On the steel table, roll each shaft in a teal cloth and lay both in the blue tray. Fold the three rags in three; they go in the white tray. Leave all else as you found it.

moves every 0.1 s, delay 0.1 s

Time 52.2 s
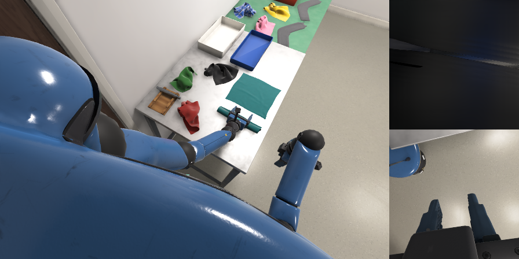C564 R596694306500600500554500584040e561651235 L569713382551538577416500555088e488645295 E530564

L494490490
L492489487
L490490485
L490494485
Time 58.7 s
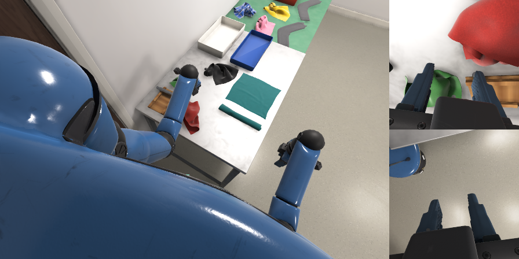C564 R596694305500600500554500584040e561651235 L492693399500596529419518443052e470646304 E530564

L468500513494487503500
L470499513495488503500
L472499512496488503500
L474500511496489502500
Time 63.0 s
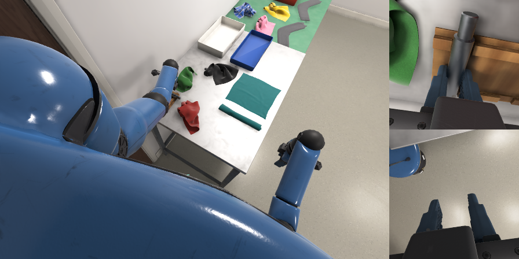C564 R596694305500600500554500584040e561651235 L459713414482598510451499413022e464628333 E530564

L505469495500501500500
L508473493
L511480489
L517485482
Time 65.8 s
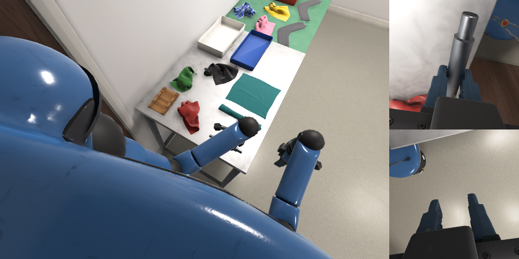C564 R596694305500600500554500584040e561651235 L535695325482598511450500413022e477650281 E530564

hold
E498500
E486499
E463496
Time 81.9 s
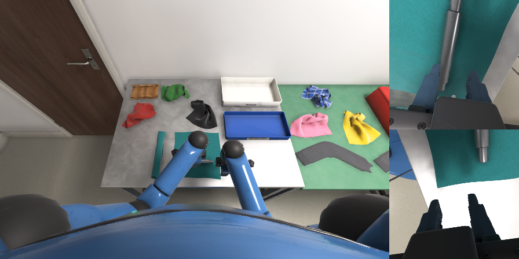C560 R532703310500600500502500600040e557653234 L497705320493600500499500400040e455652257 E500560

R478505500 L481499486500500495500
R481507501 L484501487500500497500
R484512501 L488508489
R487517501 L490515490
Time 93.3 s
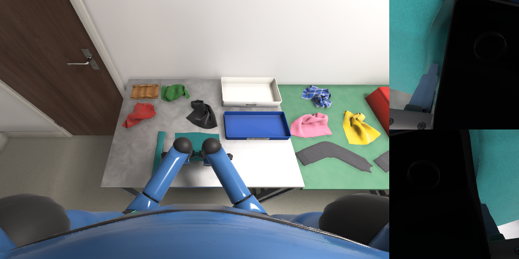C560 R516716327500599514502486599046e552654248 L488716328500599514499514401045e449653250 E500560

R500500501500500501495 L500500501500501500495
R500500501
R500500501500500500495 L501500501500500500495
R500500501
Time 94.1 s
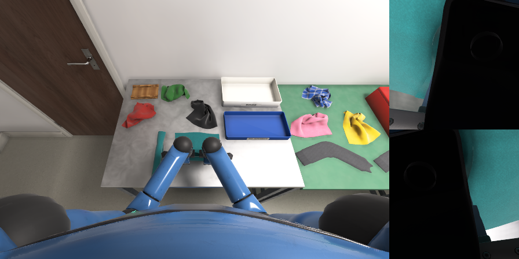C560 R516716328500599514503486599026e552654249 L488716329500599514498514401025e449653251 E500560

L500500500500500500495
hold
R500499500498500500495 L500499500499500500500
R500498501495500500500 L500498501496500500500
R500496502493500500504 L499496502493500500500
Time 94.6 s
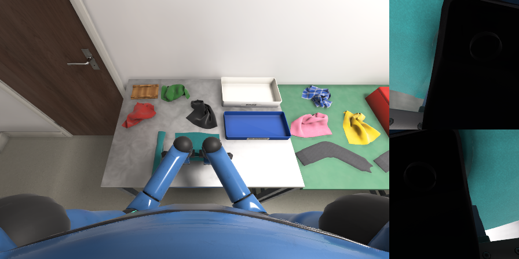C560 R516716328500599513502487599025e552654249 L488716329500599513498513401024e449653251 E500560

R500494503491500500500 L500494503491499500504
R500494503490499500500 L500495503490499501500
R500495503489499500500 L500495503490500501500
R500496502489500500500 L500496502490500500500
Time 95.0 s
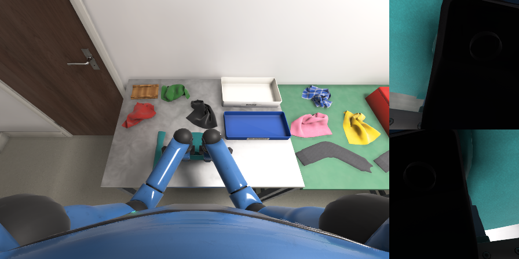C560 R516714329500600502502498600024e549653256 L488714329500600502498502400024e453652258 E500560

R500497502490500500500 L500498502489500500500
R500498503489500500500 L499498503489500500500
R500499503489500500500 L499498503489500501500
R501499503489500500500 L500499503489500501500
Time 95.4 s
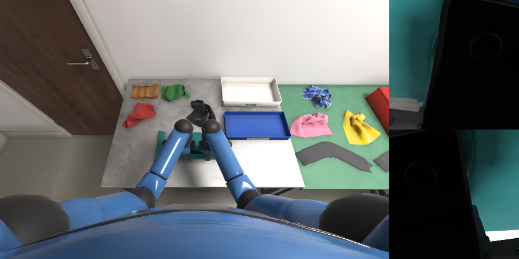C560 R516713330500598483502517598024e545651266 L488713331500599483498483401024e456650268 E500560

R501499504490500500500 L500499504490500500500
R500499504491500500500 L500499504492500500500
R500500503493500500500 L500500503493500501500
R500501503496500500500 L500501503495500500500
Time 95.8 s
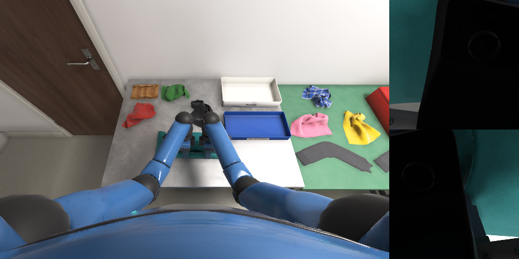C561 R516714332500594467502533594024e543647276 L488713332500595468498468405024e459647277 E500560

R500503503497500500500 L500503504497500500500
R501503503 L500503503
hold
hold
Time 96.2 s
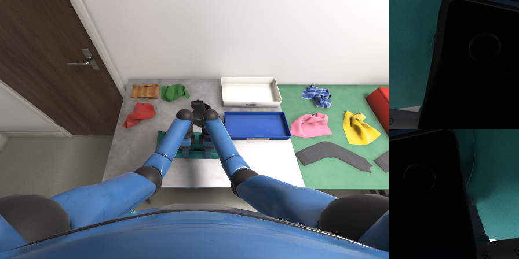C561 R516715333499593462502538593024e542645281 L488715334499593463498463407024e461644283 E500560

hold
hold
L499499500500500500505
R500499500500500500514 L499500500500500500515
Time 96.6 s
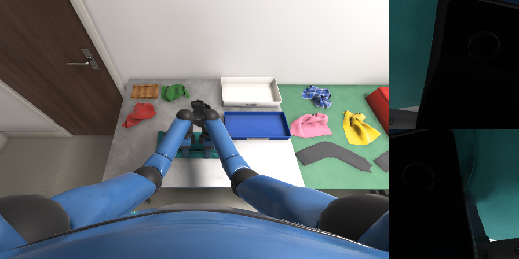C560 R516715334499593462502538593024e542645281 L488715334499593463499463407024e461644283 E500560

R500499500500500500508 L499500500500500500508
R500499499500499500515 L500499500500500500516
L500499499
R500499500501500500503 L500500499
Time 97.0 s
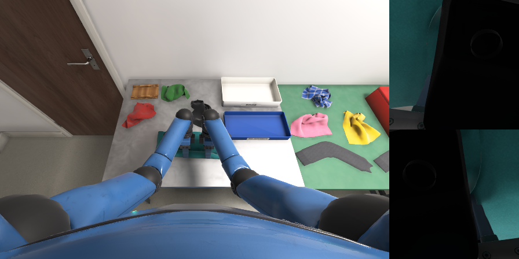C560 R516715334499593462501538593033e542645281 L488715334500593463499463407032e460644283 E500560

R501495502502500500500 L500496501501500500500
R503489503503500500500 L500490503503500500500
R506481504506500499500 L500483505506500500500
R508476505509500499500 L500479506509500500500
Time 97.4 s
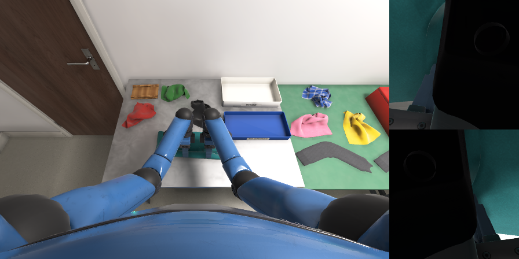C561 R517712334499594465501535594040e542646279 L488713334500594465499465406040e460645281 E500560

R509480504509500500500 L501483504510501500500
R509488501507500500500 L501491502510501500500
R509493499506500500500 L501496502510502499505
R510495499506500500500 L501498502510504499500
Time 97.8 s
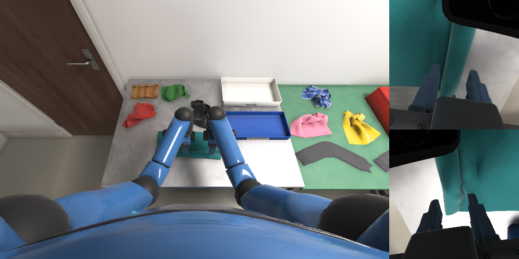C560 R521704336500598478501522598040e545649274 L488705337500598481497481402040e458648275 E500560

R510496496505500500500 L502499501510506499500
R510496494505500500500 L502499501511508499509
R511495493505500499500 L503498500511510499500
R511496491504500499500 L504498499511511500504
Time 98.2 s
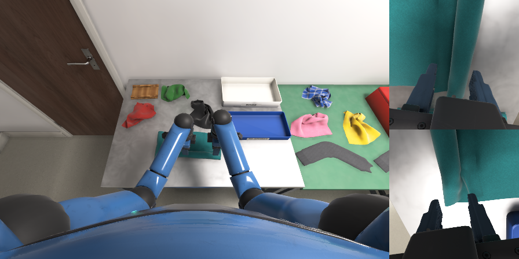C561 R526702334500599487501513599040e548651266 L489705337500600497487497401049e456650267 E500560

R511497490504500500500 L504498499512511501500
R511497491504500500500 L503498500512512501505
R512497491504500500500 L504499500512513501500
R512498490504500500500 L504499499512514502504
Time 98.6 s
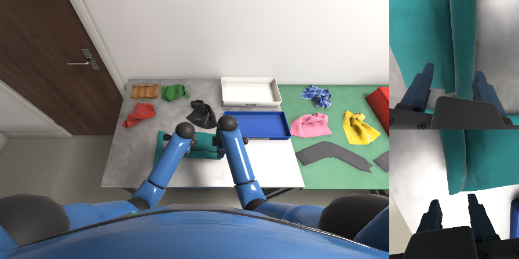C560 R530700331500600492501508600040e550653259 L490704337500599513471512405058e454652259 E500560

R511498490503500500500 L504499499512514503500
R511498490502500500500 L504498499512513503504
R511498491502500499500 L504498499512513504500
R510499492502500499500 L505499500512513505504
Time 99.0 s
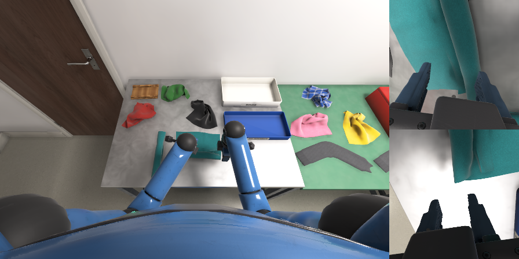C560 R535699326500600497501503600040e553654251 L492704337500595531451527417066e450653251 E500560

R510499493 L504499500512512505500
R510499494501500500500 L504498500511511505500
R509498495 L504498501511511505500
R509499496 L504499501511511506505
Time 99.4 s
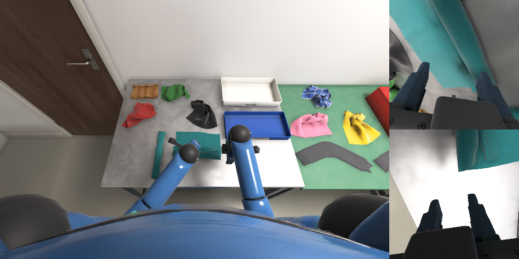C560 R540699323500600500501500600040e554654246 L495703337501587549432537436070e446654245 E500560

R509499497 L504500501511511507500
R509499497 L504501501511511507500
R509499497 L504501502512510508500
R509499497 L504501501512510509505
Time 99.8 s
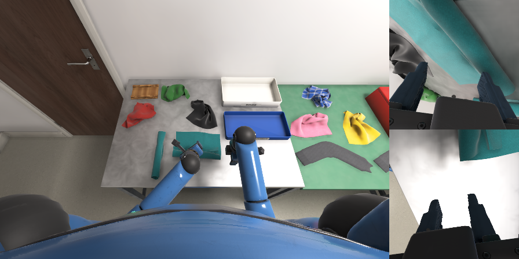C560 R544698321500600500501500600040e554654244 L496703338501577563419538455075e443654241 E500560

R509499497 L504502501512511509500
R509499497 L504502501512510510500
R509499497 L505502501511509511500
R509499497 L505503501511509511504
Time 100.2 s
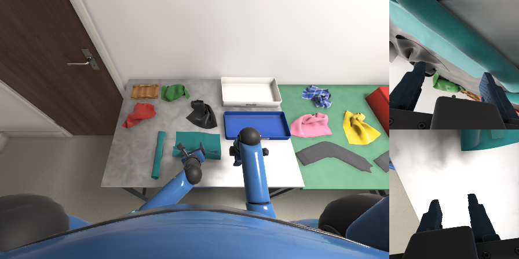C560 R548698320500600500501500600040e554654242 L498704338501565576408531475080e440653239 E500560

R508499498 L504503501511508510500
R508499498 L504503501510507510500
R507499498 L504502501510507510500
R506500498 L504502500509506510503
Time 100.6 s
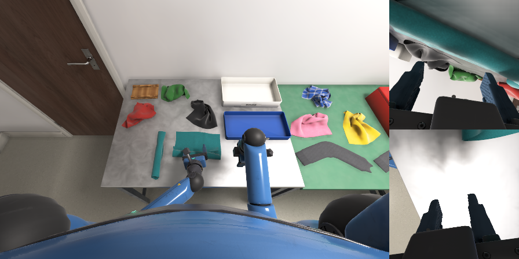C560 R552698319500600500501500600040e554654241 L500705339501552586402518491084e440653240 E500560

R506500498 L503502500508505509500
R506499498 L503501500508505508500
R505499499 L502501500507504507500
R504500499 L502501500505502506500
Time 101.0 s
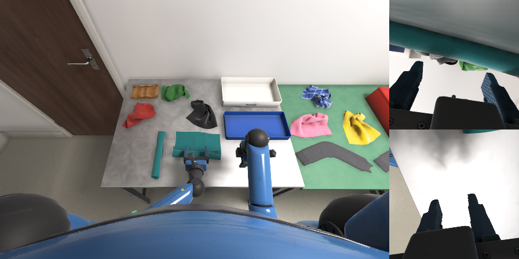C560 R555697319500600500501500600040e554654240 L502706339502541591400504500087e440653241 E500560

L501501501503501503500
L500500501501501501504
hold
hold
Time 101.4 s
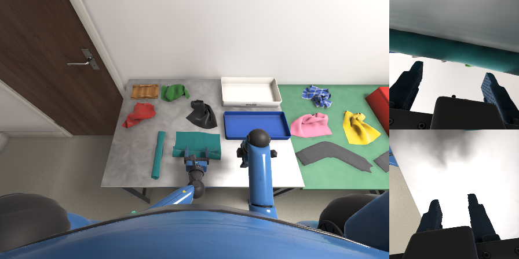C560 R556698318500600500501500600040e554654240 L502706339502537593400500502089e441653241 E500560

L500500499500499500497
hold
hold
hold
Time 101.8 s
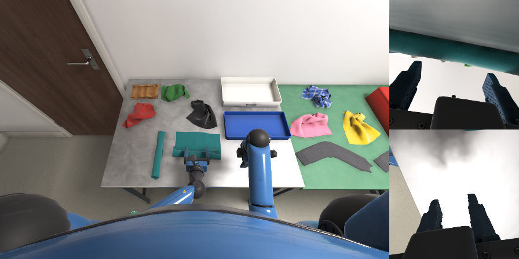C560 R556697318500600500501500600040e554654240 L502706339501537593400500501091e441654241 E500560

L500501500
L500502499
L500504498
L500505497
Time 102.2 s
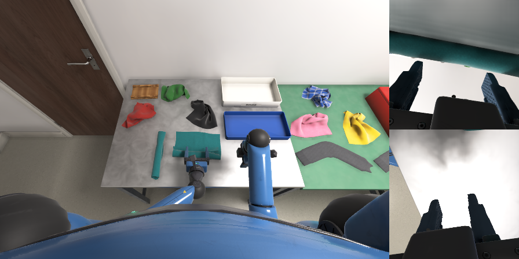C560 R556697318500600500501500600040e554654240 L502707339501537593400500501088e441654242 E500560

L500504497
L501503498
hold
hold
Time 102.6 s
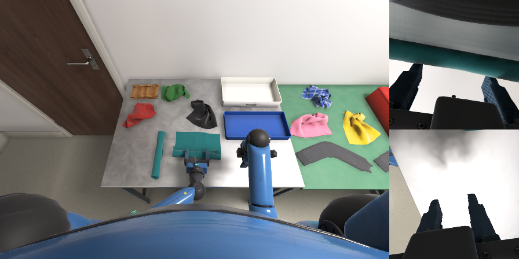C560 R556697318500600500501500600040e554654240 L502709338501537593400500502088e442654242 E500560

hold
L499501500
hold
L500502499
hold
L499502500
L499502503499500499500
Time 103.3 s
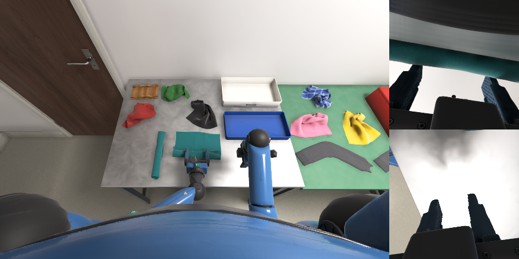C560 R556697318500600500501500600040e554654240 L502709338501537593400499502088e442654242 E500560

L500503505
L500504506
L500504507
L500504507
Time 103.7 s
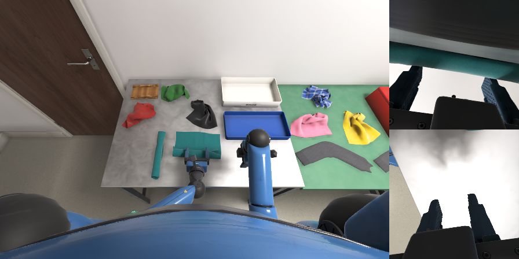C560 R556697318500600500501500600040e554654240 L502710340502537593400500502088e443654243 E500560

L500504507
L500503509
L500504509
L500504509
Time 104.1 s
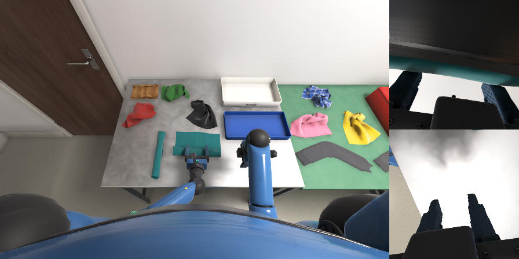C560 R556697318500600500501500600040e554654240 L502711343501537593400500502088e445654244 E500560

L500504509
L500504509
L499505509
L500505509
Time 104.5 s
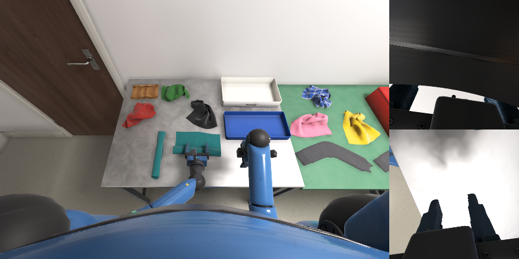C560 R555697319500600500501500600040e554654240 L502712348501537593400499502088e448654247 E500560

L499504508
L499505508
L500505508
L499504507
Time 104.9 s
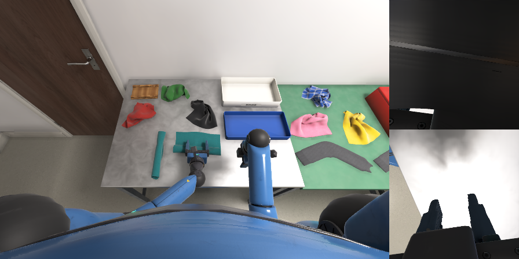C560 R555697319500600500501500600040e554654240 L503713352501537593400499502088e450654249 E500560

L499504506
L499504506
L499504505
hold
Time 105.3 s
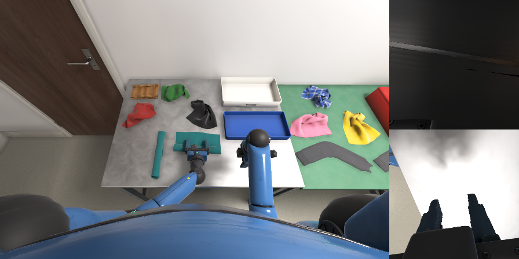C560 R555697319500600500501500600040e554654240 L503713355501538593400499502088e452653251 E500560

hold
L499503500
hold
L500500500500500500500
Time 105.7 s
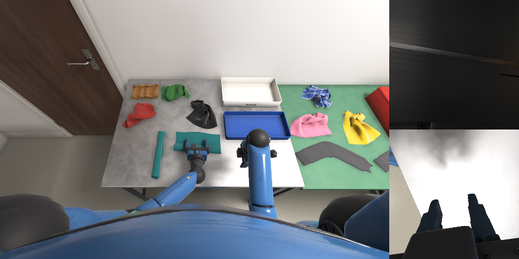C560 R555697319500600500501500600040e554654240 L503713355501538592400499502088e452653251 E500560

L499499500
L499498500501500498500
L500495497
L500491492
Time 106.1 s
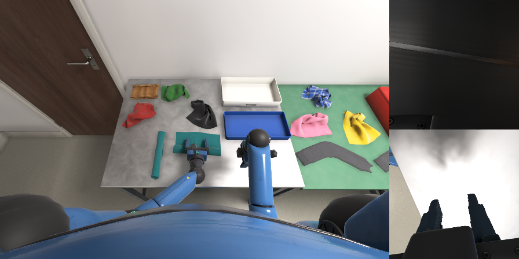C560 R555697318500600500501500600040e554654240 L502713354501538592400499502088e451653250 E500560

L500491487500500499500
L499492484
L499495485
L500498487
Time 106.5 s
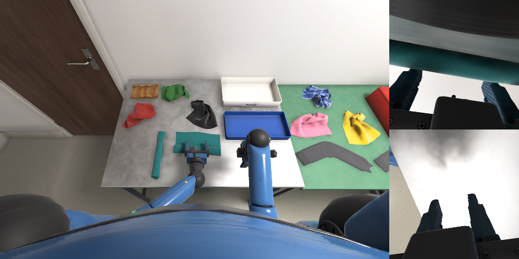C560 R556697318500600500501500600040e554654240 L502709349502538592400500502088e448654246 E500560

L500501492
L500503496
hold
hold
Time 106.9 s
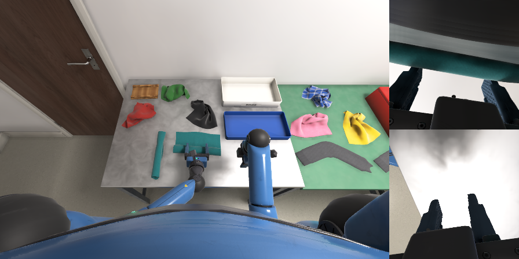C560 R556697318500600500501500600040e554654240 L502710345502538592400500502088e446654244 E500560

L500500500
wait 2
L500501500
L500502499
L500503501
L500503504
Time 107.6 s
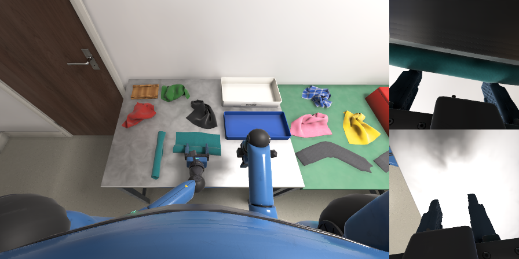C560 R556697318500600500501500600040e554654240 L502710345502538593400500502088e446654245 E500560

L500504505
L500505506
L499505508
L499505509
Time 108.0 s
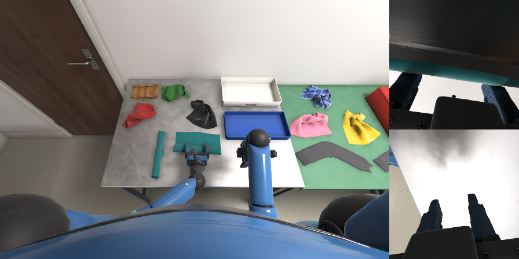C560 R555697319500600500501500600040e554654240 L503711348501537593400499502088e447654246 E500560

L499506510
L499507510
L499506510
L499506510
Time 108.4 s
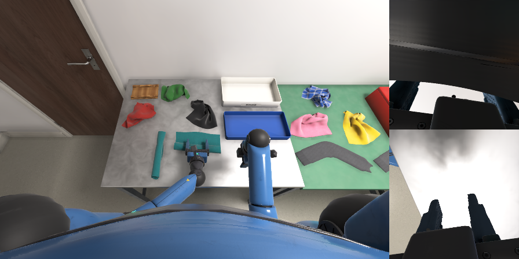C560 R555698318500600500501500600040e554654240 L503712352501537593400499502088e450654249 E500560

L499507509
L499506509
L498506509
L498506509
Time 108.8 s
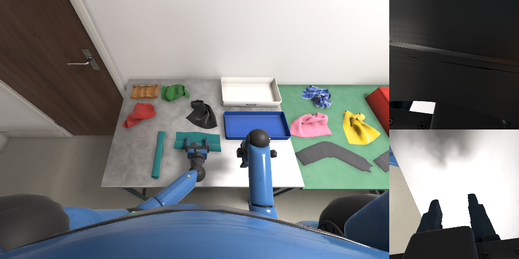C560 R555697319500600500501500600040e554654240 L503713357501538593400499502088e453653252 E500560

L499506508
L499506508
L498505506
L498505505
